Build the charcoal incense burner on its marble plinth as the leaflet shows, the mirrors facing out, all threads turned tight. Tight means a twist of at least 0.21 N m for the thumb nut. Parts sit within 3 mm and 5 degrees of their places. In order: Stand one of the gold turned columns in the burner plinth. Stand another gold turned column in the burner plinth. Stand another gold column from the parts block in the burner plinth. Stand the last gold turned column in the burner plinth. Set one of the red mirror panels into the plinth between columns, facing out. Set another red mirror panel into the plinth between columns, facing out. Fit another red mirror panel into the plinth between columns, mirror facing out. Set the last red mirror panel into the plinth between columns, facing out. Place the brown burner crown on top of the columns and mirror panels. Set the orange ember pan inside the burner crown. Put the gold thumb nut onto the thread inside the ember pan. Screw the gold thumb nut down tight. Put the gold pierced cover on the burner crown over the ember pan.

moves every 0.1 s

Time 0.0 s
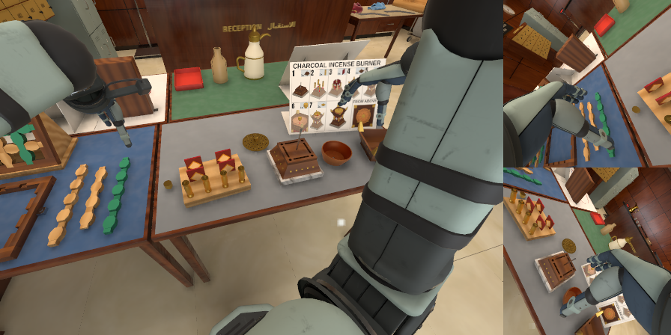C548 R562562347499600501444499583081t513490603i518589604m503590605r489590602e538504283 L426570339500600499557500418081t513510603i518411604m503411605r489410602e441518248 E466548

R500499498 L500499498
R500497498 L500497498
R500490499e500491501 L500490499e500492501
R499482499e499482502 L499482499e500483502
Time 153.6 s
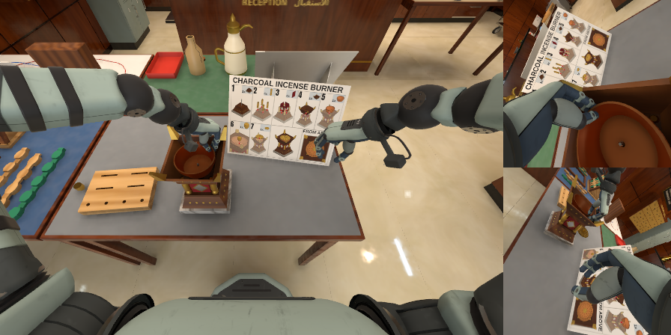C556 R549596324501600500414501551026t513520604i520558605m506558605r492534555e569505261 L470613343492599493430489429000t513467604i521456606m506454605r492464547e412530285 E500555

Lt500501500
Lt500501500i500500499m500500499
Lt500503499i500497499m500497499
Lt500507500i501492499m500493499r500501503
Li499491500m500493500r500501504
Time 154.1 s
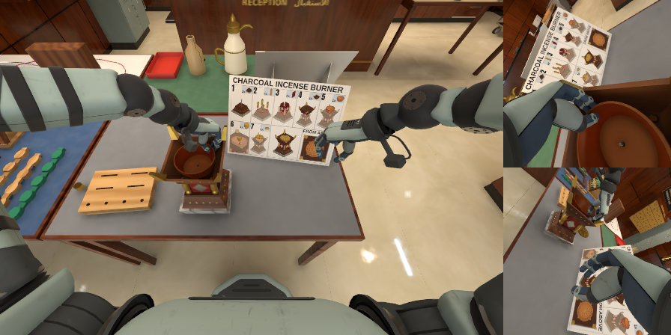C556 R549596324501600500414501551026t513520604i520558605m506558605r492534555e569505261 L470613343492599493430489429008t513472603i521451605m505450604r492465548e412530285 E500555

Lt500504501i499494501m500496501r500501504
L500497499t500500501i499498501m500498501r500501505
L501488499m500499501r500501504
L500475499r500501504
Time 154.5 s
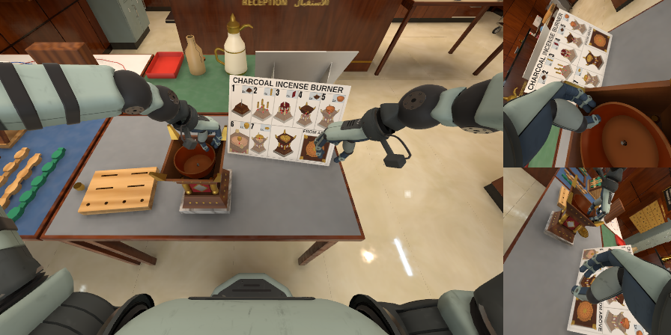C556 R549596324501600500414501551026t513520604i520558605m506558605r492534555e570505260 L470609343492599492430489429013t513473604i520447606m505447605r492466554e412529284 E500555

L499456498
L493448497500499500500m500501500
L473461494500496500500
L453484491500493499500t500502500i500499500m500499500e470503475
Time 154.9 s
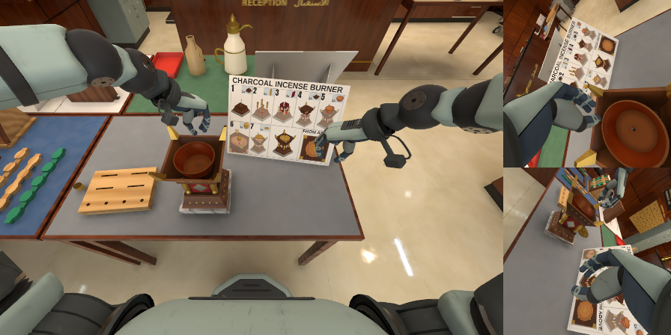C556 R548596324501600500414501551026t513520604i520558605m506558605r492534555e569505261 L462592342493599493433490427013t513473605i520447606m505448605r492466555e410522276 E500555

L441505489501492499500e461514475
L438517489501491499500e462520475
L438521488501490500500t500504500i500496500m500496500e464523474
L440521488501489500500t500501500i500499500m500499500
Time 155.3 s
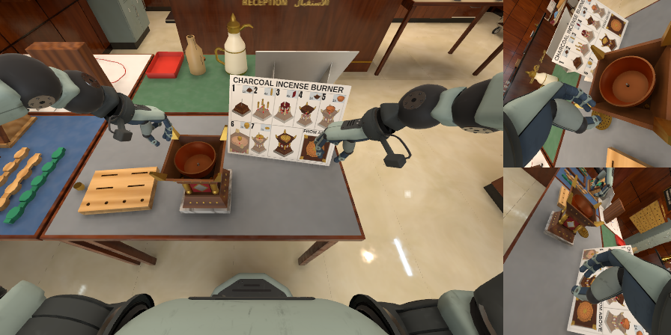C556 R549596324501600500414501551026t513520604i520558605m506558605r492534555e570505261 L437599337496600493443492418018t513476605i520445606m506445605r492466555e394530264 E500555

L440520487501489500500t500504500i500496500m500496500
L440521488502489500500t500501500i500499500m500499500
L439521489502488500500t500504500i500496500m500496500e470546475
L439521491501488500500t500507500i500493500m500494500e473557480
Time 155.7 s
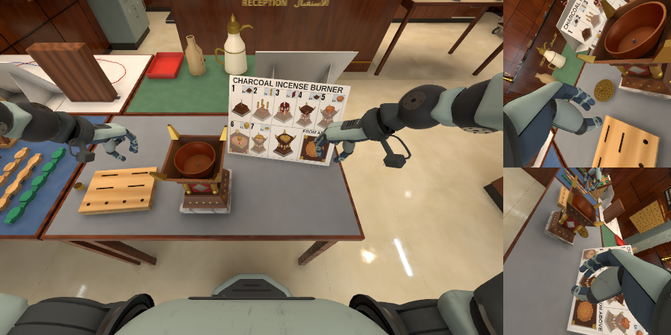C556 R549596324501600500414501551026t513520604i520558605m506558605r492534555e570505261 L412609333498600495458495410024t513479605i520442606m506442606r492466555e380546252 E500555

L439522495501488499500t500510500i500490500m500490500e481555485
L440521499501488500500t500510500i500490500m500490500e489542489
L439520501501488500500
L440520503501489501500
